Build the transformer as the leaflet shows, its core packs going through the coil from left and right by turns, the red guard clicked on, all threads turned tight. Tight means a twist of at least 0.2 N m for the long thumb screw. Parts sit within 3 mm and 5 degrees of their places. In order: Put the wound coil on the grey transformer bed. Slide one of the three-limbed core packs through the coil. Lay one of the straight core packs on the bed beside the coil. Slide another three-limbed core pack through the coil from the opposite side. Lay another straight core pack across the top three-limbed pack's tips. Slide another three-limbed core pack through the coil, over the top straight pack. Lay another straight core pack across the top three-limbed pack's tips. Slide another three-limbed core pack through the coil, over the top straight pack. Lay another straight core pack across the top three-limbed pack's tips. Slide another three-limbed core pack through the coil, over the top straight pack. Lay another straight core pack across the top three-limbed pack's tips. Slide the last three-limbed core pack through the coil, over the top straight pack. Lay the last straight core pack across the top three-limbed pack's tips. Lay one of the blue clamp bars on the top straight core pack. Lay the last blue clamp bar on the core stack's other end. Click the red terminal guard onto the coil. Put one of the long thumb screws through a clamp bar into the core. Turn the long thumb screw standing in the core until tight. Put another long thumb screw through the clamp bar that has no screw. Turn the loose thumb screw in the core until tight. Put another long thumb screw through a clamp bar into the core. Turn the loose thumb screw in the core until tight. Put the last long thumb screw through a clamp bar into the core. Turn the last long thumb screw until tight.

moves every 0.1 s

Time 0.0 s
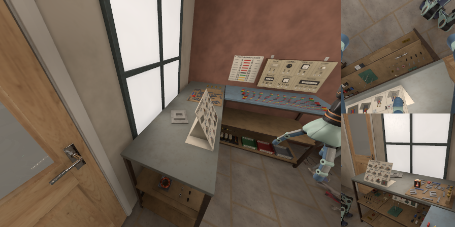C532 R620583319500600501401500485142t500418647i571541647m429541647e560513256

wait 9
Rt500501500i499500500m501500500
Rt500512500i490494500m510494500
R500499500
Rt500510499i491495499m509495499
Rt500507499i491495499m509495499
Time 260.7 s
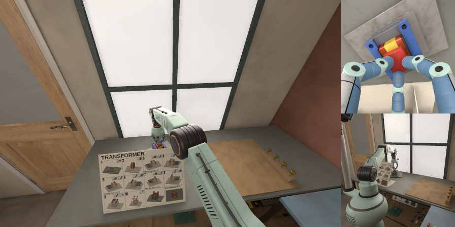C532 R477651397500600500590500456015t500485647i513508647m486508647e516570321

Rt500509496i492495495m511493494
Rt500513494i485491491m517490490
Rm514492492
R500502500500499500500t500496502i504502503m496502503
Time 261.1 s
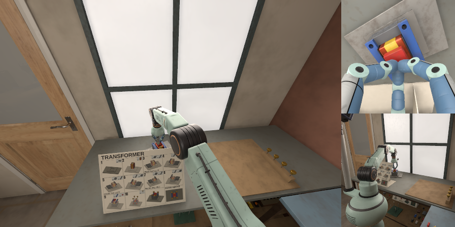C532 R477651397500600500590500456000t500492644i507503643m494503642e516570321

R500503500t500494503i506504504m493504504
R500504500t500494503
R500504500i503502502
R500506500t500495502m497502502
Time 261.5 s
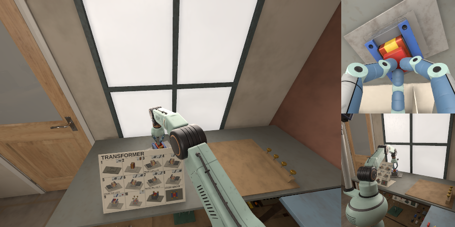C532 R477652397500600500590500456006t500490645i510506645m490506645e516570322

R500507500t500494502i503502502m497502502
R500509500t500494502
R500510500t500493503m496503502
R500511500i504503503m496503503
R499512501t500492504i504504503m495504503
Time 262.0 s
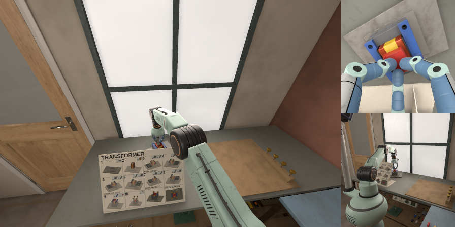C532 R477652397500600500590500456007t500489645i510505645m490505645e515570322

R499513501i505504503
R499515501t500491505i505504504m494504504
R500516500i506504504
R499502502t500490505i506505504m494504504
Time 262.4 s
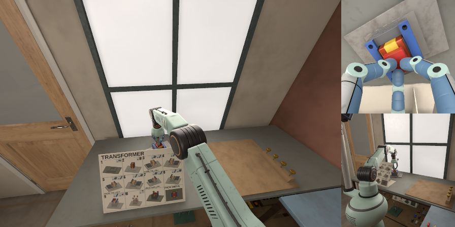C532 R477652398500600501590501456007t500489645i510506645m490506645e515570322

R499502501t500489505i507505504m493505504
R499503501500500500500t500490504
R500504500t500492503
Rt500493502
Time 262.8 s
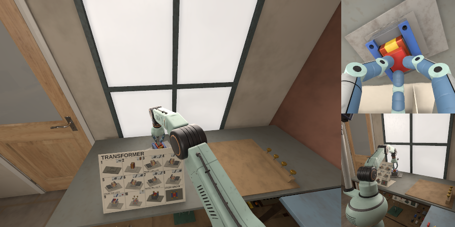C532 R477651397500600500590501456016t500484648i514509648m486509648e516570322

Ri503501501m497502501
R500505499t500495501i502501501m498501501
R500506499
R500506499499501499500t500497501i501501501m499501501
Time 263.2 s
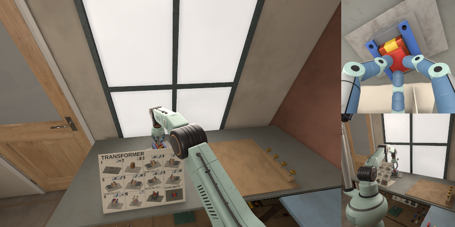C532 R477651397500600500590500456017t500482648i514508648m486508648e516570321

R499502499t500498501i501501501
R499497499t500499500i501501500m500501500
R500490499t500500501i500500499
R500485500t500503499i498499499m502499499
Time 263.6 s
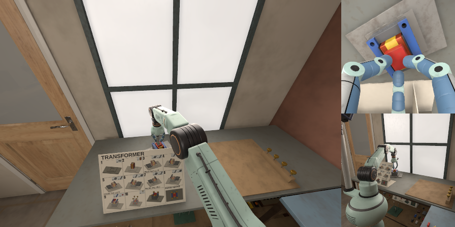C532 R477648397500600500590500456018t500481649i514508648m486509648e516569321

R500490500t500504499i498499499m502498499
Rt500504498i498499499
hold
hold
R503492499t500493500i506503500m494503500
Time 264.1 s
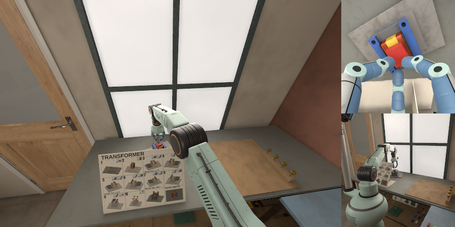C532 R477647397500600500590499456013t500486647i513507647m488507647e516568321

R508484498500499500500t500486500i512507500m488507499
R519483495
R531488491500498500500
R542492489500497500500m497502500
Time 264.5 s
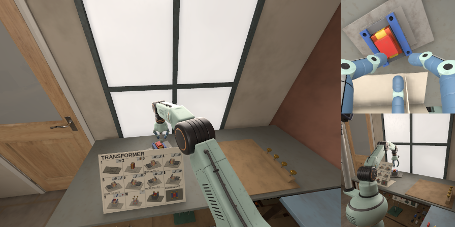C532 R485640395500600500590500457038t500472647i523513647m477513646e521558318

R548496487499497500500
R551499486499497500500
R553500486500496500500
R553500486500496500500
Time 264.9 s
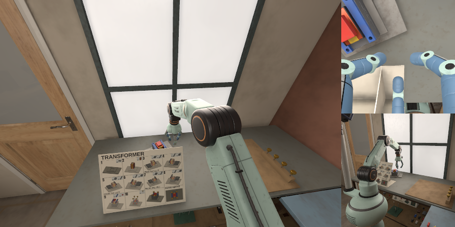C532 R507639389500600500593500462040t500472647i524514647m476514646e533545312

R552500486500496500500
R553500486499495499500
R553500486499495499500
R551500487500495500500
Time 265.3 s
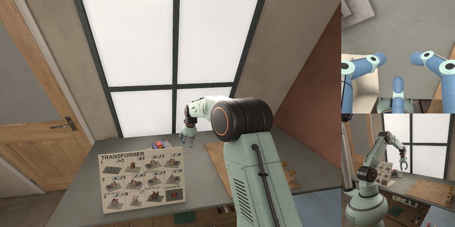C532 R531639384500600500595500469040t500472647i524514647m476514646e544537307

R551500487500495500500
R552500486500495500500
R552500486500495499500
R552500486499495499500
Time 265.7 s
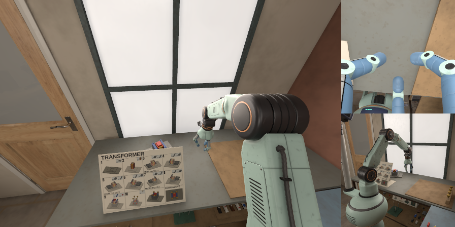C532 R554639378499600501597501476040t500472647i524514647m476514646e554532303

R553501486499494500500
R552500487500494500500
R553500486500495500500
R552500486500495499500
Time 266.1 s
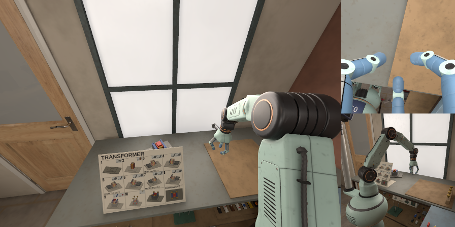C532 R578639373499600500599501485040t500472647i524514647m476514646e564530300

R552500486500494499500
R551500487500494500500
R552501487500495500500
R552501486500495499500
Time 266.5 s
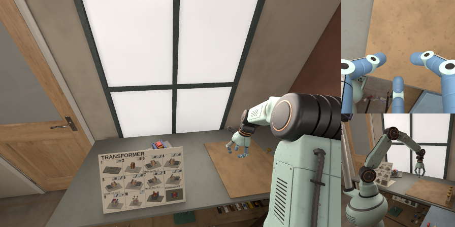C532 R601640367499600501600501493040t500472647i524514647m476514646e574531298

R552500487500495499500
R552500487500495500500
R553500487500495500500
R552500487500495499500
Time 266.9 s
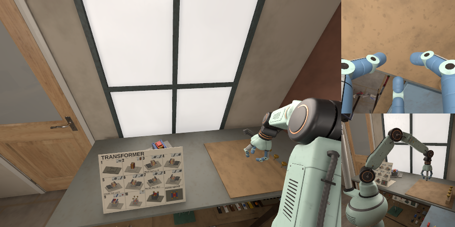C532 R625640362498600501600502501040t500472647i524514647m476514646e585534297

R552500486500495499500
R552500486500496500500
R553501487500496500500
R553501487500496499500
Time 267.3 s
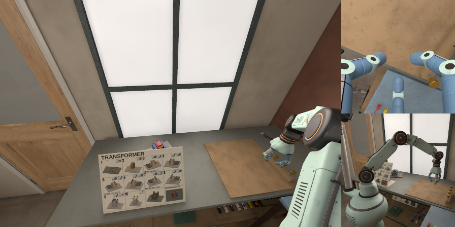C532 R648640356498600501600502508040t500472647i524514647m476514646e597540296

R552501486500496499500
R550502487500496499500
R547504488500497500500
R539508490500498500500
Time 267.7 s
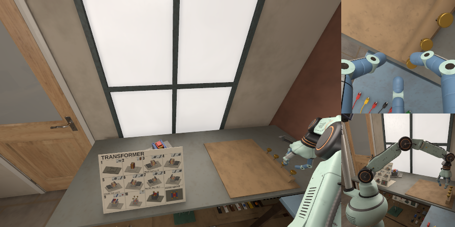C532 R670640351498600501599502514040t500472647i524514647m476514646e609550296

R530512492500498499500
R517515496
R508515498
R503509500
